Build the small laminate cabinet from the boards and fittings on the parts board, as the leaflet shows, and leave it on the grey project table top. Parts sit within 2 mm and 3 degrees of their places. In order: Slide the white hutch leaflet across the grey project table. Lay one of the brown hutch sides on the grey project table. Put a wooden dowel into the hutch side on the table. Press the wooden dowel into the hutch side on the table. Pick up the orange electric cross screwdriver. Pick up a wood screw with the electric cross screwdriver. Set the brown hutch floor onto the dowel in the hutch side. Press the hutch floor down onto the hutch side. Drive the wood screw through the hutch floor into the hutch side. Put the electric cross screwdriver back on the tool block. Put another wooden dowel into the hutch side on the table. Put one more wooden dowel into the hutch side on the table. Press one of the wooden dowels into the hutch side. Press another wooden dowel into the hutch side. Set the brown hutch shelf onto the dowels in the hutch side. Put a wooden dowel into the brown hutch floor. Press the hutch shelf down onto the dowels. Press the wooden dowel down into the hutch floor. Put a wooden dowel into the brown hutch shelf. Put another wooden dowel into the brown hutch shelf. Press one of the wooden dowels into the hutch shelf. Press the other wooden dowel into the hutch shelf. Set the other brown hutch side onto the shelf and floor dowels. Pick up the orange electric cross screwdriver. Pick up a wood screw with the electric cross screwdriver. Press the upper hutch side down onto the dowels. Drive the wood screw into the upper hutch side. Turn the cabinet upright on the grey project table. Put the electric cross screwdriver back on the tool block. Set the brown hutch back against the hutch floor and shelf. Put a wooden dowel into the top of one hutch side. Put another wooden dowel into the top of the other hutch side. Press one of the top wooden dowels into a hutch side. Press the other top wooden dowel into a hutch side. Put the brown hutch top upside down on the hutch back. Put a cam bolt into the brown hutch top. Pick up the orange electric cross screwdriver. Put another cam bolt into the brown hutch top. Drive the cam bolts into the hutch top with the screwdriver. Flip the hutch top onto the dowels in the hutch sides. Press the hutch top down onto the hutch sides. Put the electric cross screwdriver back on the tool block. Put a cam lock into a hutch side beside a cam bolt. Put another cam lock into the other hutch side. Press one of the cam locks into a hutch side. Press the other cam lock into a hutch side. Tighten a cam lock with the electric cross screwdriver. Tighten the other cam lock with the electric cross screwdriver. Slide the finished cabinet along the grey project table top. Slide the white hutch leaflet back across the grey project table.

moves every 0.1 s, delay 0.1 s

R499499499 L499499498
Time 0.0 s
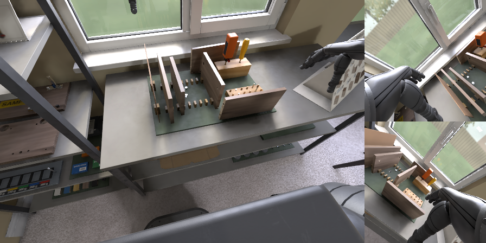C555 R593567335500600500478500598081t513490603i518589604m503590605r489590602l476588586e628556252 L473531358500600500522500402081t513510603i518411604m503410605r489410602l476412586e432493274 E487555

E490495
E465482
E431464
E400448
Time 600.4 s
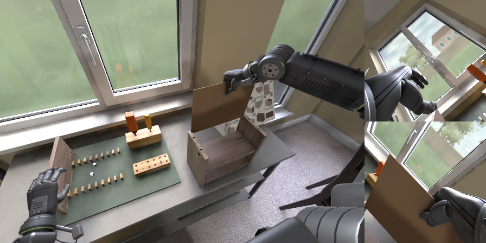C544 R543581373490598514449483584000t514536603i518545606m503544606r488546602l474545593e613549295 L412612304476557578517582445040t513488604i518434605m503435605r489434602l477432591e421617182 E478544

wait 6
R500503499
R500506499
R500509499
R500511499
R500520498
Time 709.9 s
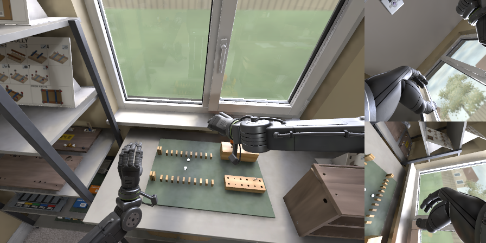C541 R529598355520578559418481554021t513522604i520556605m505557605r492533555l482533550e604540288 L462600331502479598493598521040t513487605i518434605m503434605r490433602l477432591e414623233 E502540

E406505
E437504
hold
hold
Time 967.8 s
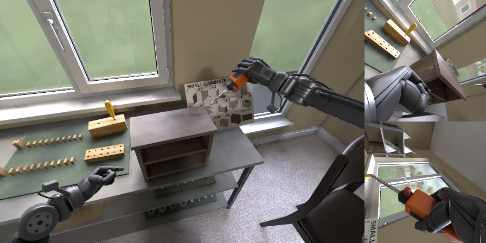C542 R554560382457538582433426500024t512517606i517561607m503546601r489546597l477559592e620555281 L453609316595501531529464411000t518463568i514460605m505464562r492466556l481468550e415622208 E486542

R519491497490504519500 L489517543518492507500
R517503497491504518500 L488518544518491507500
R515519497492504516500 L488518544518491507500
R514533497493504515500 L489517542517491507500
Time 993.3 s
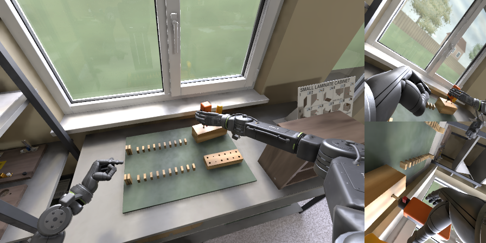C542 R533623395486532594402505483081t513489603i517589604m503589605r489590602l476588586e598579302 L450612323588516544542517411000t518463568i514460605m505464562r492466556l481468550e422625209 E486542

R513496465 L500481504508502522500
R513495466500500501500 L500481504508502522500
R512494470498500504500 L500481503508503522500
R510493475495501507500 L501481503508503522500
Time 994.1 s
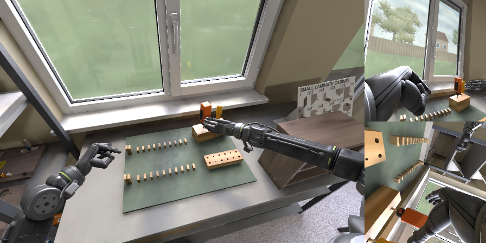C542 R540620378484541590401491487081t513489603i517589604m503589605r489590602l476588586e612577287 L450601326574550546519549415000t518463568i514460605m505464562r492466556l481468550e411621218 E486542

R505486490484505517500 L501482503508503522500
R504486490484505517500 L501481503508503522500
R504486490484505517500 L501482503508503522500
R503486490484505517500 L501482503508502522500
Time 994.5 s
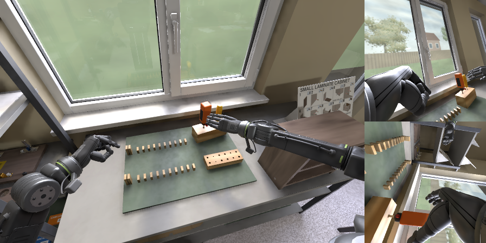C542 R542616374480553582405470497081t513489603i517589604m503589605r489590602l476588586e615573285 L450595328561562549503560420000t518463568i514460605m505464562r492466556l481468550e406618223 E486542

R503485490484504517500 L501482503508502522500
R503485490484504517500 L501482503508502521500
R503485490484504517500 L502482503508503522500
R502484489484504516500 L502483503508503522500e490488519
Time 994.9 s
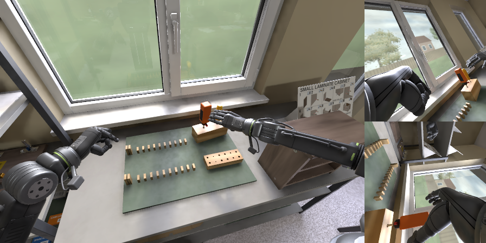C542 R543611371473563572412452509081t513489603i517589604m503589605r489590602l476588586e617569283 L450590329545571554485566426000t518463568i514460605m505464562r492466556l481468550e402614229 E486542

R502484489483504516500 L502483503508503522500
R501484489483503517500 L501483502508503522500
R501484489483503517500 L501483502508502522500
R501484490484503517500 L501484502508502520500
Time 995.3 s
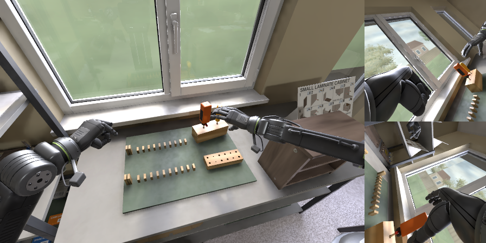C542 R543607367463570561424440523081t513489603i517589604m503589605r489590602l476588586e619565281 L450585331528575560466566433000t518463568i514460605m505464562r492466556l481468550e398610236 E486542

R502484490484503516500 L501488502506502514500
R501484490483503516500 L501493500503501508500
R501484490483503517500 L500497499
R501484490483503517500
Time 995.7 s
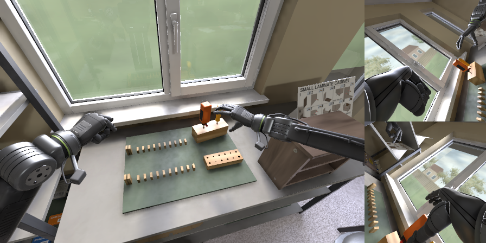C542 R543602364451573549437432538081t513489603i517589604m503589605r489590602l476588586e620562278 L450581332517575564454563438000t518463568i514460605m505464562r492466556l481468550e396606240 E486542

R500484489483502517500
R500483490483502516500
R500484490483502516500
R501484490483502516500
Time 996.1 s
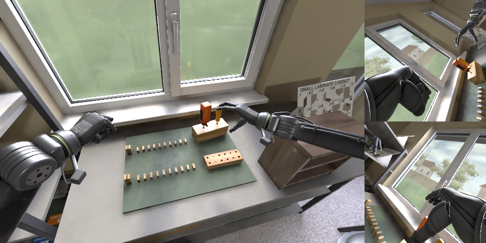C542 R543597361439570536452431553081t513489603i517589604m503589605r489590602l476588586e622560276 L450581332516575564454563437000t518463568i514460605m505464562r492466556l481468550e396606240 E486542

R501484490483502516500
R500484490483502517500
R500484491483501516500
R500484491483501516500
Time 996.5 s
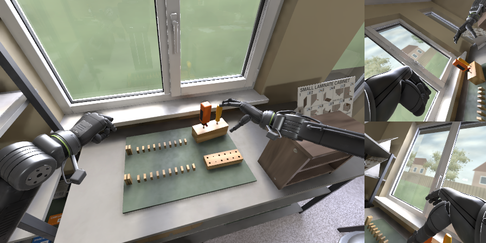C542 R543591357427564524466435568081t513489603i517589604m503589605r489590602l476588586e623558274 L450581332516575564454563437000t518463568i514460605m505464562r492466556l481468550e396606240 E486542

R500485491483501516500
R499485491483501516500
R500486491482501516500
R500486491482500516500
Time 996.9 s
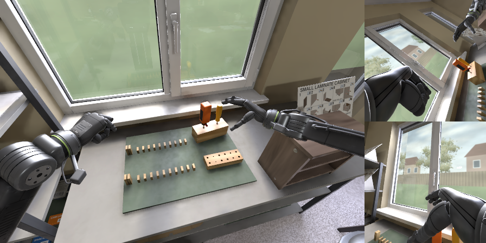C542 R543586354416553513478445580081t513489603i517589604m503589605r489590602l476588586e624557272 L450581332516575564454563437000t518463568i514460605m505464562r492466556l481468550e396606240 E486542

R500486491482500516500
R499486492482500516500
R500486492482500516500
R500486492482500516500
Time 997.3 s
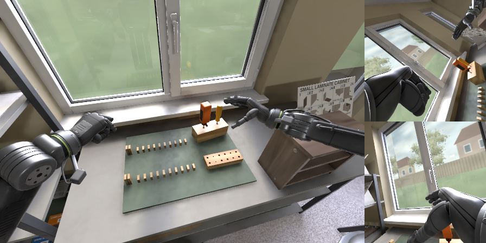C542 R542581352408538504487460591081t513489603i517589604m503589605r489590602l476588586e624555270 L450581332516575564454563437000t518463568i514460605m505464562r492466556l481468550e396606240 E486542

R500487492482499515500
R499487493482499515500
R499488493482499515500
R499488493482499515500
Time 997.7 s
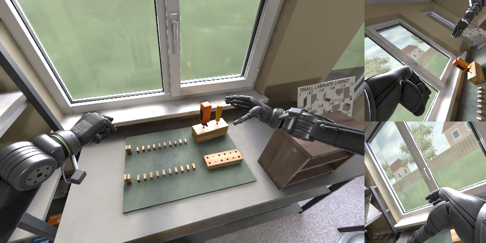C542 R542576349402521497492478597081t513489603i517589604m503589605r489590602l476588586e625554268 L450581332516575564454563437000t518463568i514460605m505464562r492466556l481468550e396606240 E486542

R499489493484499514500
R499491494487499511500
R499494496491499507500
hold
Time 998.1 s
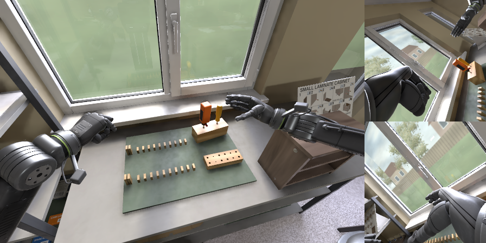C542 R542573348400505494493494600081t513489603i517589604m503589605r489590602l476588586e625554267 L450581332516575564454563437000t518463568i514460605m505464562r492466556l481468550e396606240 E486542

hold
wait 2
R500498498499500502500
R500497497497500503500
hold
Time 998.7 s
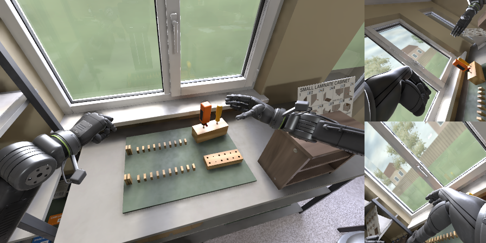C542 R542572347400503493493497600081t513489603i517589604m503589605r489590602l476588586e625554267 L450581332516575564454563437000t518463568i514460605m505464562r492466556l481468550e396606240 E486542

R499498498498500502500
hold
hold
hold
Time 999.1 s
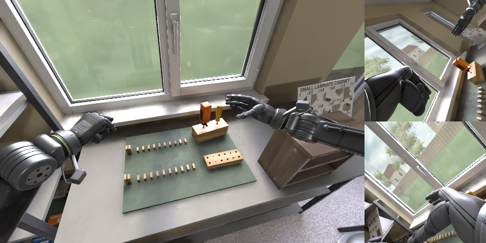C542 R542571347400500493493500600081t513489603i517589604m503589605r489590602l476588586e625553266 L450581332516575564454563437000t518463568i514460605m505464562r492466556l481468550e396606241 E486542

hold
Rt511507502i501505498m500503500
Rt536528499i502513494m500511498r500505498l500501499
Rt549554486i504525484m500526492r498516493l497505496
Rt535571468i504523483m501531485r497519490l493510492
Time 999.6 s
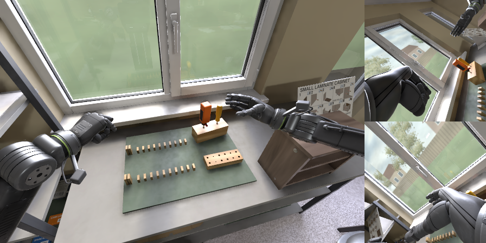C542 R542571347400500493493500600081t528498605i518595602m503593605r489591602l476588586e625553266 L450581332516575564454563437000t518463568i514460605m505464562r492466556l481468550e396606240 E486542

Rt498572461m501523487r497520487l492513489
Rm501512490r498516487l493511489
Rt485520489i500504496m500506494
Rt494503500i498496504m500499501r499504496
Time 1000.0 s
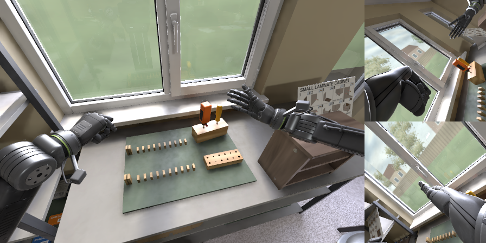C542 R542571347400500493493500600028t556581565i522617585m504625590r486616588l469599577e625553266 L450581332516575564454563437000t518463568i514460605m505464562r492466556l481468550e396606240 E486542

Rt497491507i493472519m499472516r500485511l499498501
Rt491479510i492444524m500428510r503442515l503470512
Rt482468507i496434514m501418475r506419487l511440499
Rt474463497i499449501m502445458r505437458l513440473
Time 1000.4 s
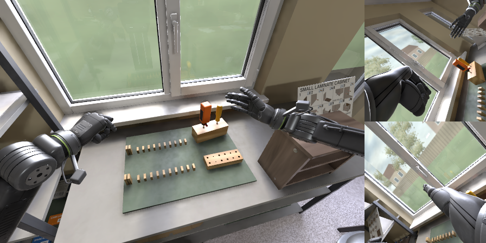C542 R542571347400500493493500600003t546576572i515591603m503592605r486597598l468592583e625553266 L450581332516575564454563437000t518463568i514460605m505464562r492466556l481468550e396606240 E486542

Rt480473495i501475497r504473462l505466465
Rt488484496i500492498l504492475
Rt494496497i500497499m500499497r500499494l503500493
Rt497498498i500498499r500500496l501500496
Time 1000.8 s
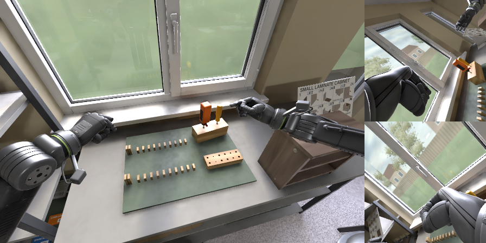C542 R542571347400500493493500600000t521540569i514543606m505537564r492533560l480532554e625553266 L450581332516575564454563437000t518463568i514460605m505464562r492466556l481468550e396606240 E486542

Ri500498499 Lt500500505i499494502m500500503
Rt499498500 Lt498506522i499482503m500498515r500501509l500501503
Ri500498500 Lt496525535i501466503m499482534r499494530l500500520
Lt496540530i502461499m498455538r498466545l498481538
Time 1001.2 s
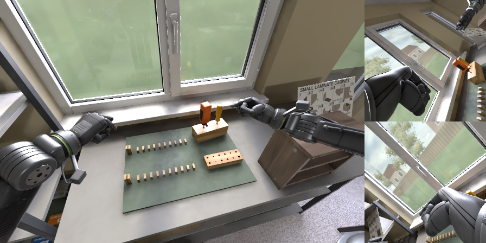C542 R542571347400500493493500600000t518538567i514540604m505536563r492533556l481532550e625553266 L450581332516575564454563437000t517463576i514453606m505464568r492467558l481468551e396606240 E486542

Ri500499500 Lt497541513i503474498m499456525r498450535l494452533
Ri500501500 Lt499524500i503484496m500471507r499456515l495450515
Lt499511498m500485500r500478501l499468499
Lm500491500r500488498l500487496
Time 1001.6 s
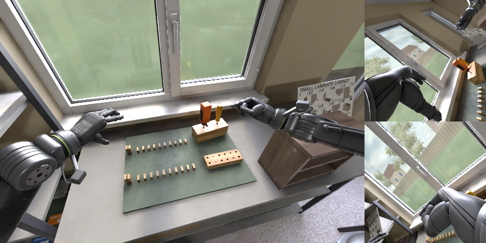C542 R542571347400500493493500600000t518537568i515539604m505536563r492533556l481532550e625553266 L450581332516575564454563437076t513506604i516415606m503419606r489422604l477428591e396606240 E486542

Lm500494500l500494497
Ri500501500 Lt500501500r500495499l500496498 B500498500
Ll500497498 B499492500
Ri500501500 B499485500
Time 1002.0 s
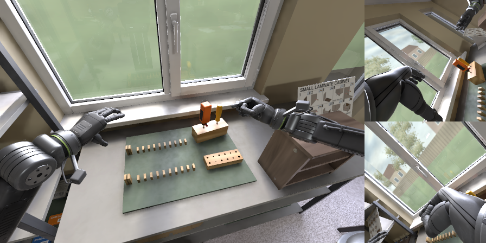C542 R542571347400500493493500600000t518537568i515538604m505536563r492533556l481532550e626553266 L450581332517575564454563437081t512510603i517411604m503410606r489411602l477415587e396606241 E486542

Ri500501500 B498479500
B498472500
Ri500501500 B497466500
B497460500
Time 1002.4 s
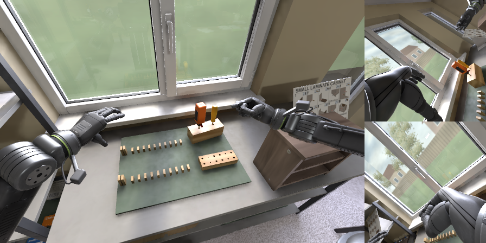C542 R542571347400500493493500600000t518537568i515537604m505536563r492533556l481532550e626553266 L450581332517575564454563437081t512511603i517411604m503410606r490410602l477415587e396606241 E486542

B496455500
Ri500501500 B496449500
B496445500
B495441500
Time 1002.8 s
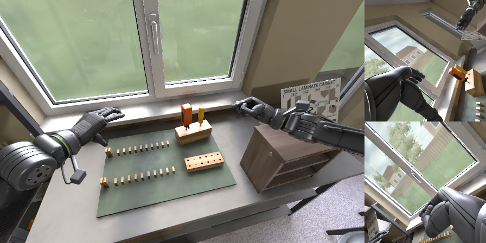C542 R542571347400500493493500600000t518537568i515537604m505536563r492533556l481532550e626553266 L450581332517575564454563437081t512511603i517411604m503410606r490410602l477415587e396606241 E486542

B495438500
B494434499
B494432499
B494430500
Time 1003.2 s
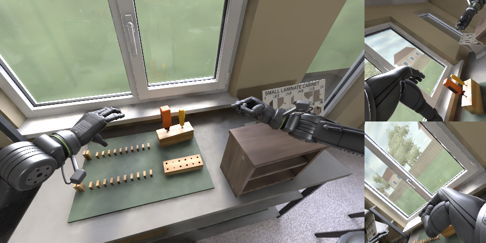C542 R542571347400500493493500600000t518537568i515537604m505536563r492533556l481532550e626553266 L450581332517575564454563437081t512511603i517411604m503410606r490410602l477415587e396606241 E486542

B495429500
B495428500
B494429500
B494430500
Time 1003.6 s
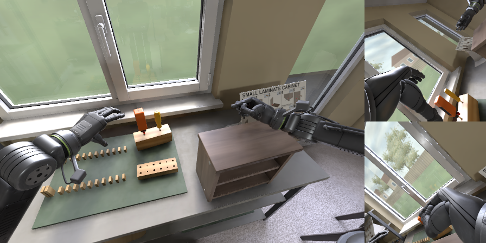C542 R542571347400500493493500600000t518537568i515537604m505536563r492533556l481532550e625553266 L450581332516575564454563437081t512511603i517411604m503410606r490410602l477415587e396606241 E486542

B494432500
B495433500
B495436500
B495440500
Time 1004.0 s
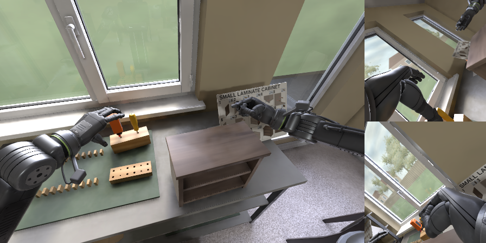C542 R542571347400500493493500600000t518537568i515537603m505536563r492533556l481532550e625553267 L450581332516575564454563437081t512511603i517411604m503410606r490410602l477415587e395606241 E486542

B495444500
B496448499
B496453499
B496458500
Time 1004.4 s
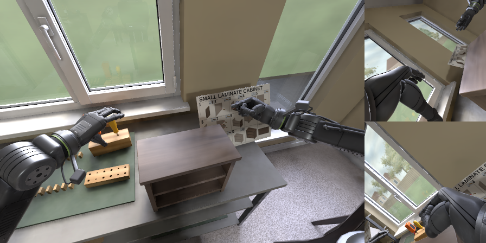C542 R542571347400500493493500600000t518537568i515537603m505536563r492533556l481532550e625553266 L450581332516575564454563437081t512511603i517411604m503410606r490410602l477415587e395606240 E486542

B497464500
B498470500
B498477500
B499484500
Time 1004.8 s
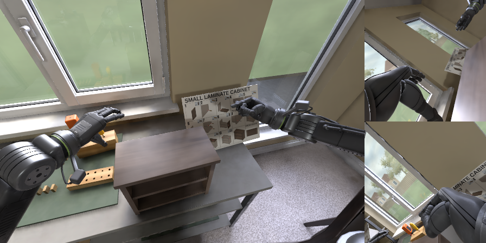C542 R542571347400500493493500600000t518537568i515537603m505536563r492533556l481532550e625553266 L449581332516575564454563437081t512511603i517411604m503410606r490410602l477415587e395606240 E486542

B499490500
hold
hold
hold
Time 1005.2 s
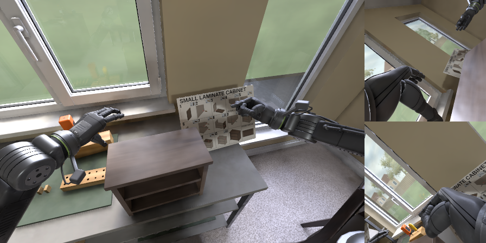C542 R542571347400500493493500600000t518537568i515537603m505536563r492533556l481532550e625553266 L449581332516575564454563437081t512511603i517411604m503410606r490410602l477415587e395606240 E486542

hold
hold
hold
E512500
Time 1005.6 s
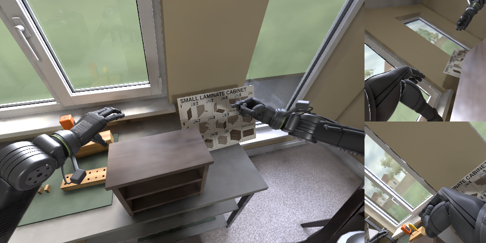C542 R542571347400500493493500600000t518537568i515537603m505536563r492533556l481532550e626553266 L450581332516575564454563437081t512511603i517411604m503410606r490410602l477415587e396606240 E486542

E538500
E569500
E590500
E590500
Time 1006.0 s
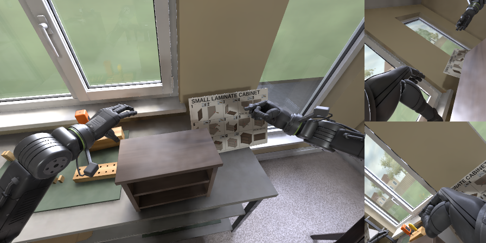C542 R556571341400500505505500600000t518537568i515537603m505536563r492533556l481532550e629553251 L462581337524575561447563443081t512511603i517411604m503410606r490410602l477415587e398606253 E493542

E566500
hold
hold
hold
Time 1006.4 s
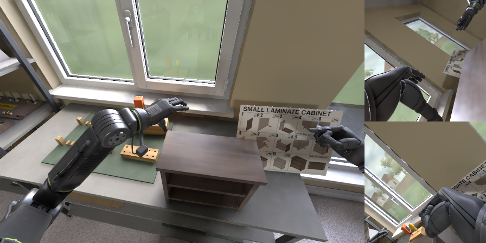C542 R588571319407500536536500593000t518537568i515537603m505536563r492533556l481532550e630553211 L498581344542575551432563463081t512511603i517411604m503410606r490410602l477415587e410606284 E511542

hold
hold
hold
L492502512505494499500t500497501i500503501m500501500r500501500l500502501
L485504524509488498500t500494501i500509501m500505499r500505500l500504502
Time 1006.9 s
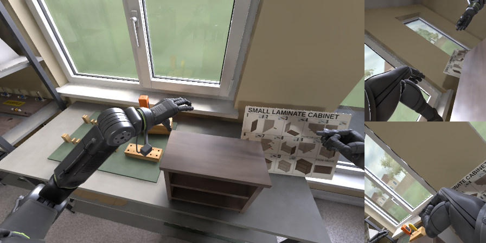C542 R589571318407500537537500593000t518537568i515537603m505536563r492533556l481532550e629553209 L500581344543575550431563464081t512511603i517411604m503410606r490410602l477415587e411606285 E512542

L479507534513484497500t500494501i500508501m500505500
L476508537515483497500t500494500m500505500r500505500
L475509537517483499500t500498500i500501500m500501500r500505500
L474510537518484501500t500494501i500503501m500502500
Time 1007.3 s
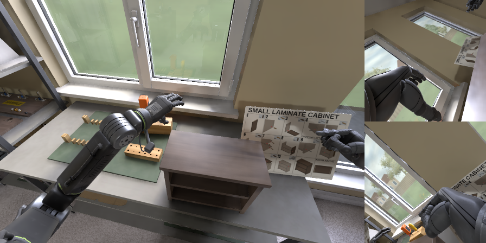C542 R589571318407500537537500593000t518537568i515537603m505536563r492533556l481532550e629553209 L493583356535566567440570462073t512503604i517419605m503416605r490416602l477420590e413610281 E512542

L473511536519485503500t500499500i501500500m500503500
L473511535519486505500i500499500
L472513533519488507500
L473514532519489509500t500501500
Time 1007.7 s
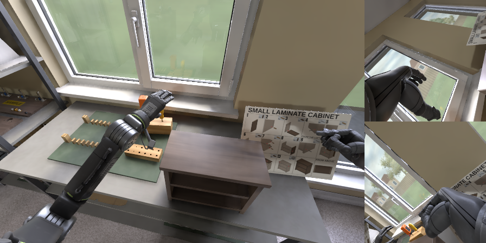C542 R589571318407500537537500593000t518537568i515537603m505536563r492533556l481532550e629553209 L485586369521551583443576468069t512501604i518420605m503419605r490419602l477420590e416615276 E512542

L473515530519492511500
L474516528518493513500
L475518527517496515500
L476520525515497517500
